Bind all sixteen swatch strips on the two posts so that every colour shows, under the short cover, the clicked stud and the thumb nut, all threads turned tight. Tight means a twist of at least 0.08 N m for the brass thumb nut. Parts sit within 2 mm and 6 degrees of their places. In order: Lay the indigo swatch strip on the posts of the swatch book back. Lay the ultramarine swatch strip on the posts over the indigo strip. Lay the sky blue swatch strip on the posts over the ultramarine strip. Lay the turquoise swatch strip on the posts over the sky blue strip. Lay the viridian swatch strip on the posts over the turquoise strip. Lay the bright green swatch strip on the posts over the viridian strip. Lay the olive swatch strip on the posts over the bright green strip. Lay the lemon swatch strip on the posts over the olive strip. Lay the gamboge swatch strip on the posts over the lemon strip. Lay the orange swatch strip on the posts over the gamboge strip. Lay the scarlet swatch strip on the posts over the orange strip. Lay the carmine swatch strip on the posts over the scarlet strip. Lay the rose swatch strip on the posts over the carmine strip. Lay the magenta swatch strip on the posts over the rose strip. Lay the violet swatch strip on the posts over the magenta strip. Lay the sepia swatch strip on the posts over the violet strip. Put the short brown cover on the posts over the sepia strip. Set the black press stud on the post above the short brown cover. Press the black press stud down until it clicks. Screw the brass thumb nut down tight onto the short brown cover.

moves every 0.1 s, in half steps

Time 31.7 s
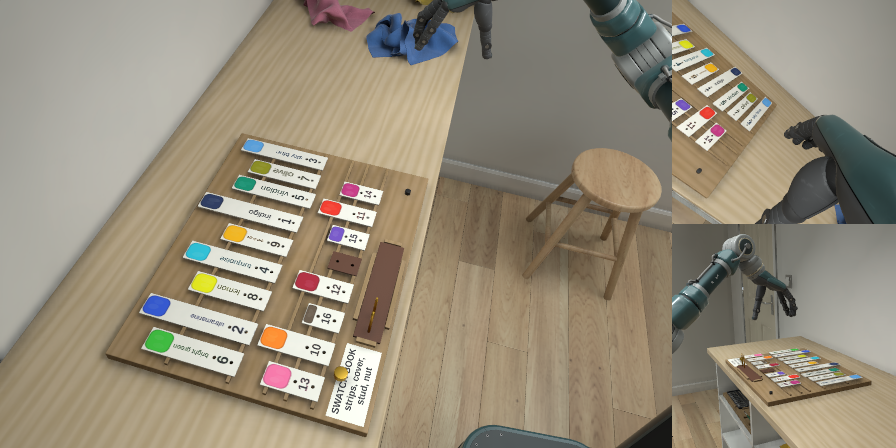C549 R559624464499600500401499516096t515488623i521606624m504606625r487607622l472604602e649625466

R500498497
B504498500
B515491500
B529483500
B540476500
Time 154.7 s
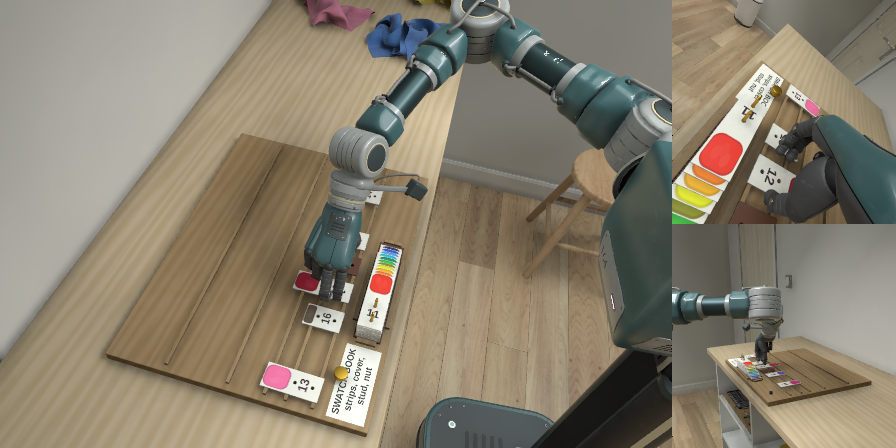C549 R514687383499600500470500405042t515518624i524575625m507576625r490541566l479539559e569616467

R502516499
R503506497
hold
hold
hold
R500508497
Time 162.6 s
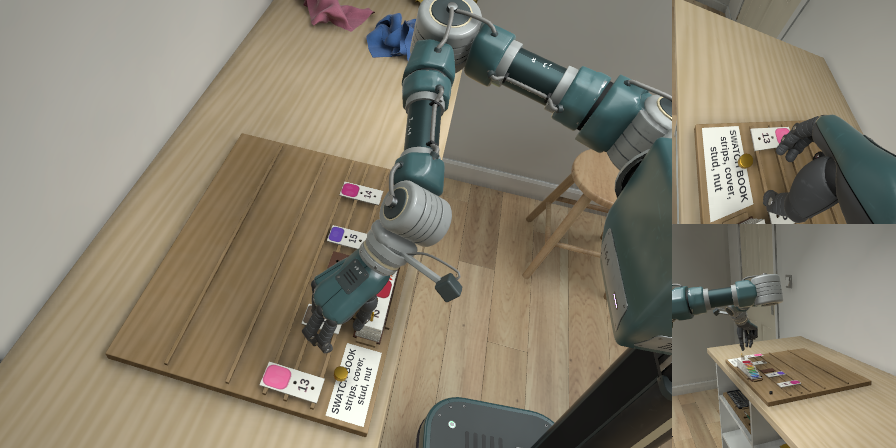C549 R513678352499600501419500441043t515517625i523576625m506576626r490541566l479539559e550608445

R458528452499428498500
R459526453497432500500e480496462
R463526458498438501500e477504457
R467528463498446501500
R473538467498454501500
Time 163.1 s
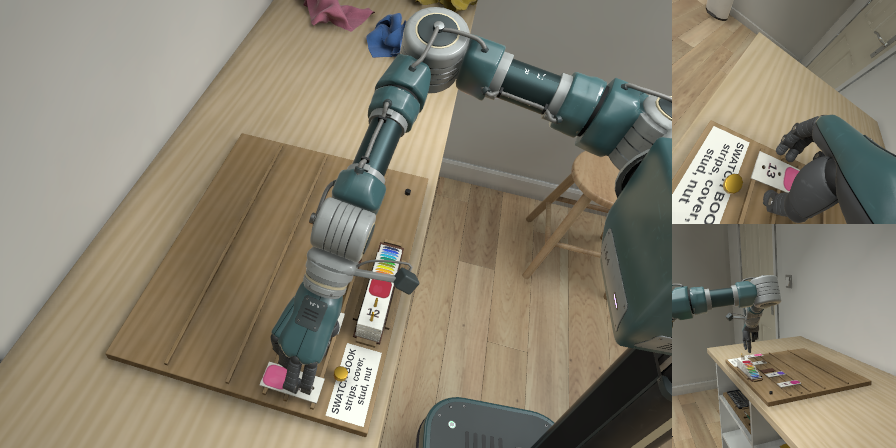C549 R503685341500600501462500408043t515517625i523576625m506576626r490541566l479539559e545610435

R485536479498468501500
R495526488500484500500
R502512496
hold
hold
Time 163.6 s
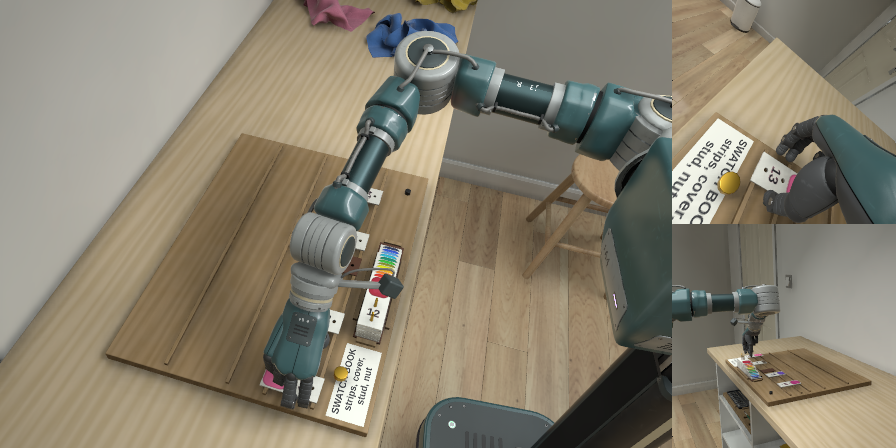C549 R502690339500600500472500404043t515517625i523576625m506576626r490541566l479539559e543618432

hold
R502510499
R502518499
R502522499
R502516499
hold
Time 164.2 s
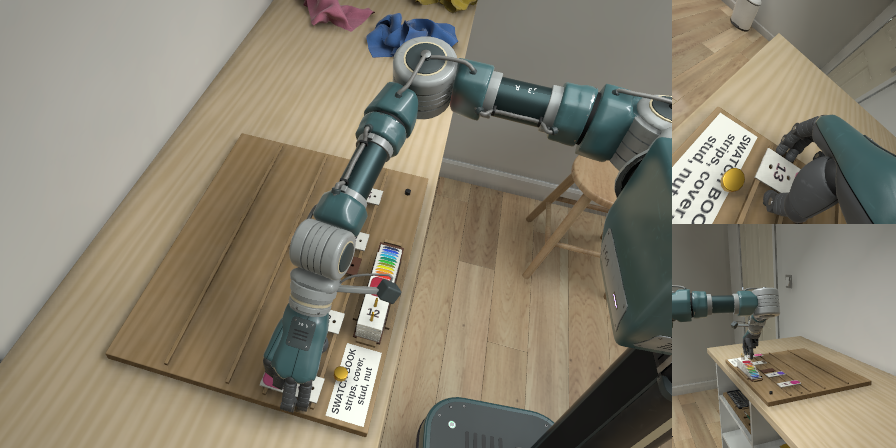C549 R502693340500600500472500404043t515517625i523576625m506575626r490541566l479539559e543620432

R503502497t500501500
R503502497500498500500
Rt500501499
hold
Rt500504499i500498500m501497499
Rt500504500i500496500m500495500
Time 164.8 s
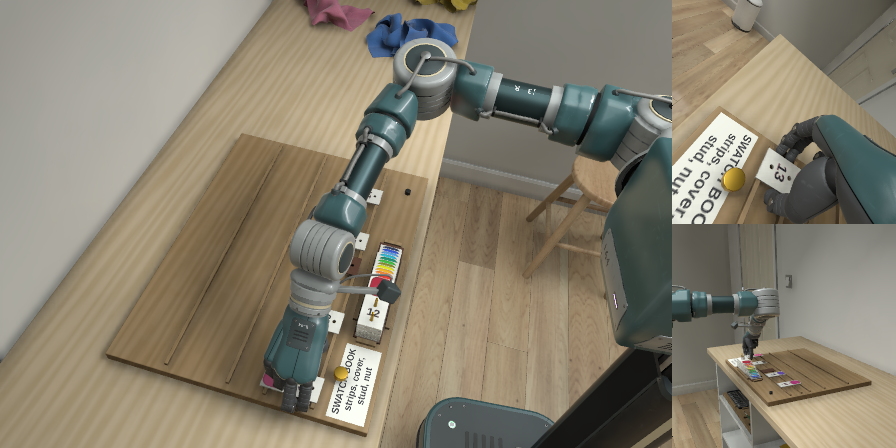C549 R502694340499600500473500404041t515519624i523575625m506575625r490541566l479539559e543621432

Ri500496500m500495500
Rt500499500i500496500m500501500
R502502499t500502500i500499500m500499500
Rt500509499i500497500m500496499r500500498l500501499e500496500
Rt501516497i499494499m500492498r500500497l501500497
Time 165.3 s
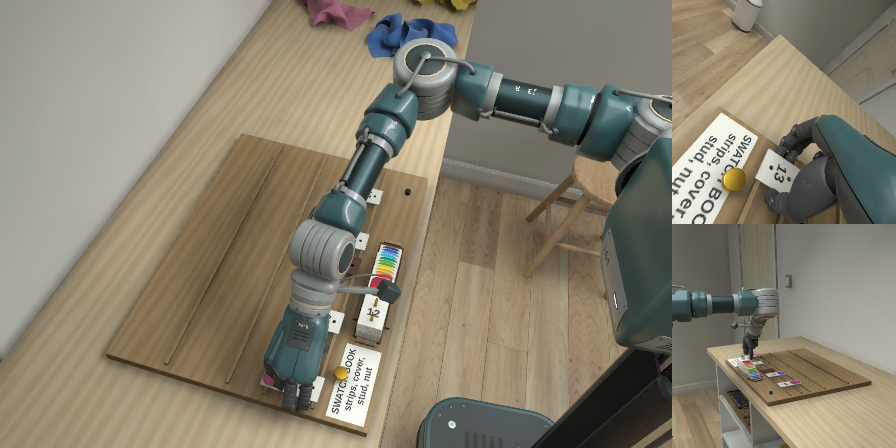C549 R502693340500600500473500404038t515520624i524573625m506572625r490541566l478539559e543621432

Rt501518496i499493498m500492497l501501497
R502500499t501517496i499491498m500490497r500500497
R502492499500502500500r500500497l501500498
R503480497500504500500l500500498
R502458496500516500500r500500497l500500498
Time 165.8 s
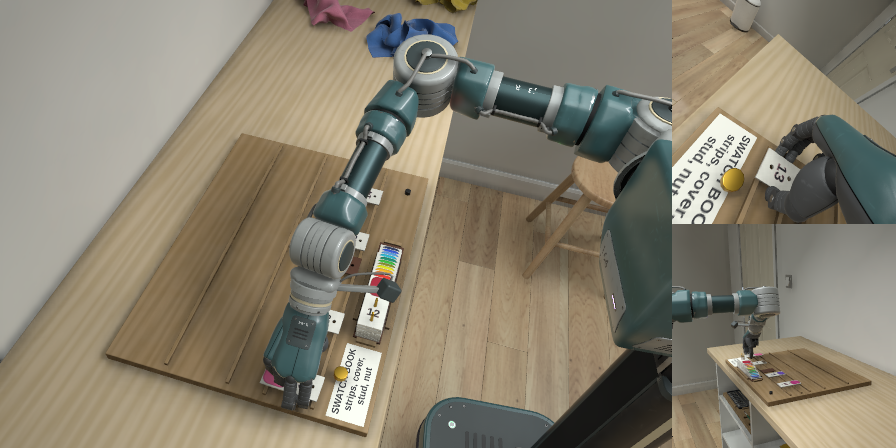C549 R502692340500600500471500404035t515522624i524572625m507572625r490540561l479539555e543619432

R503440497501530502500
R511436507501546502500m499491498r500500497l500501498e510426512
R520444518500556500500e514448520
R530460530500564500500e518468532
R540474540500570500500r499501498l500501498
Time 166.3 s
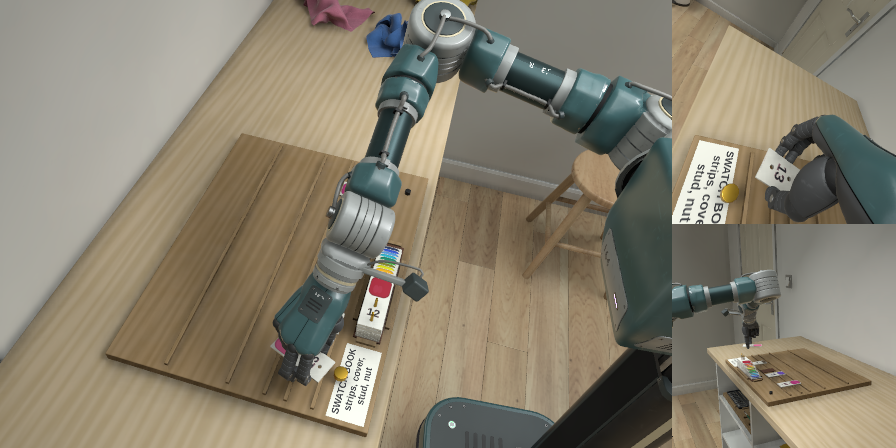C549 R505679343499600500436500423035t515522624i524572625m506572625r490540558l479541553e546605437

R546484547500574500500
R548486549500576500500
R549486550500574500500r500502499
R549488550502574499500e503492503
R549492550502574499500e498490494
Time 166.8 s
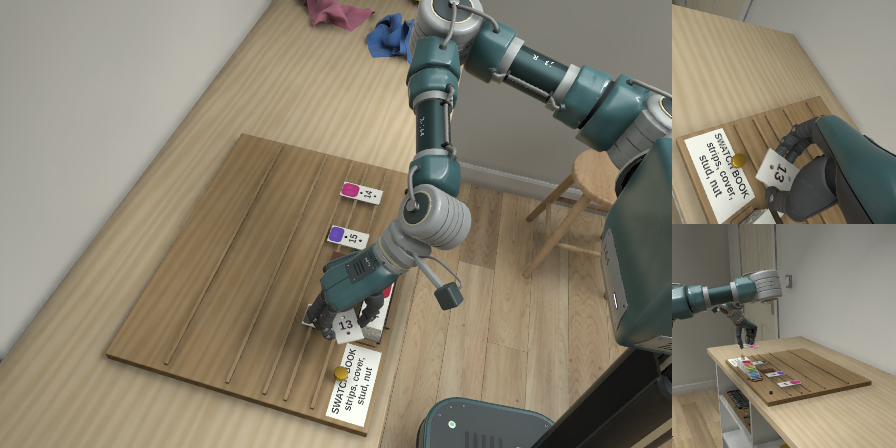C549 R517675356499600500403499477035t515522624i524572625m506572625r490543556l478541551e549605442

R551496549504572499500e492496484
R547504544503562497500e493502488
R540516540503550497500
R527522527502532499500
R513520510502514499500
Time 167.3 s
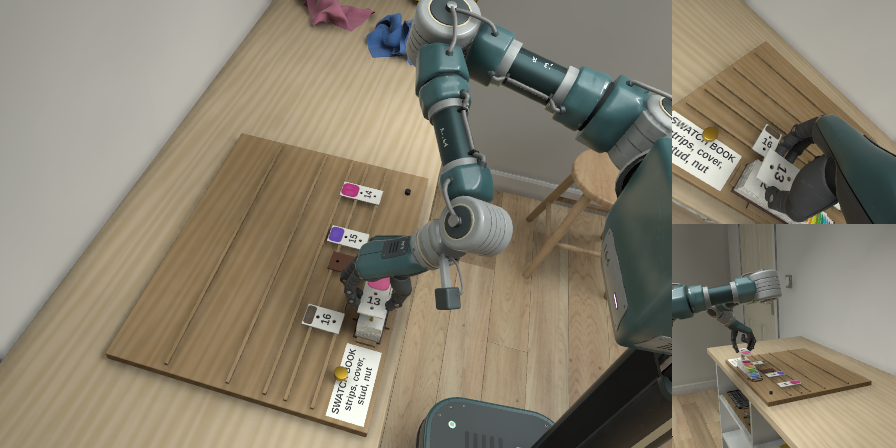C549 R527677367499600500403499525035t515522624i524572625m506572625r490543556l478541551e548606440

R504512499502504499500
hold
hold
hold
hold
R503504497502494499500
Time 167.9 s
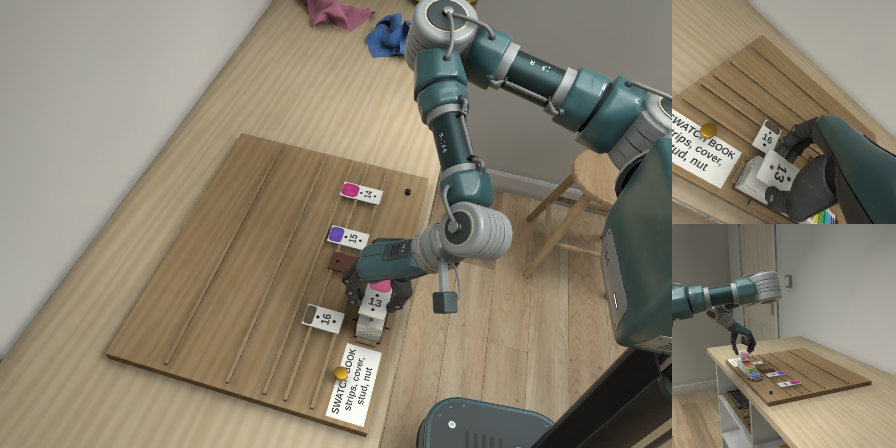C549 R527678367500600501404499527035t515522624i524572625m506572625r490543556l478541551e547607439

R503508497502492499500
R503510497
R502510496
R502512496
R502512496
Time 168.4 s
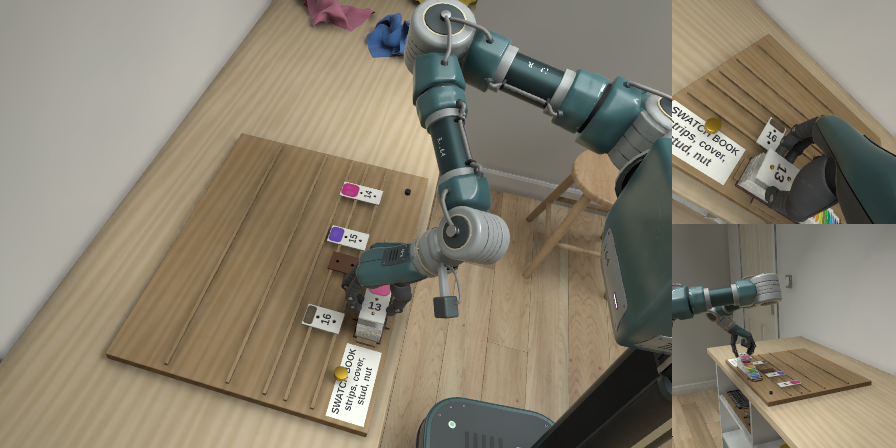C549 R528681367500600502403500523035t515522624i524572625m506572625r490543556l478541551e547608440

R502512499
R502512499
R502512499
R503510497
R503506497
